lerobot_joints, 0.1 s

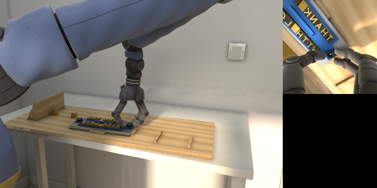R joints 122 45 -129 123 -60 13 -163, 640 -240 47, -2 10 -100, 83 -55 -7, 22, tips 0 -23 158, 15 22 161, -15 21 160. Torso joints 628. Base. Camera -232 -723 447, 87 42 -26, 44 -90 1
{"j1.pos": 122.0, "j2.pos": 44.8, "j3.pos": -129.4, "j4.pos": 122.7, "j5.pos": -60.2, "j6.pos": 12.6, "j7.pos": -163.1, "grip.pos": 14, "thumb_x.pos": 0.0, "thumb_y.pos": -22.9, "thumb_z.pos": 158.3, "index_x.pos": 15.2, "index_y.pos": 22.0, "index_z.pos": 160.6, "middle_x.pos": -15.2, "middle_y.pos": 21.3, "middle_z.pos": 160.0, "t1.pos": 627.5, "forward.pos": 0.0, "left.pos": 0.0, "turn_left.pos": 0.0}

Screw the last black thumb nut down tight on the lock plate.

{"j1.pos": 121.5, "j2.pos": 45.1, "j3.pos": -128.6, "j4.pos": 122.7, "j5.pos": -60.9, "j6.pos": 12.5, "j7.pos": -163.1, "grip.pos": 12, "thumb_x.pos": 0.0, "thumb_y.pos": -19.9, "thumb_z.pos": 158.3, "index_x.pos": 15.2, "index_y.pos": 19.0, "index_z.pos": 159.6, "middle_x.pos": -15.2, "middle_y.pos": 19.3, "middle_z.pos": 160.0, "t1.pos": 627.1, "forward.pos": 0.0, "left.pos": 0.0, "turn_left.pos": 0.0}
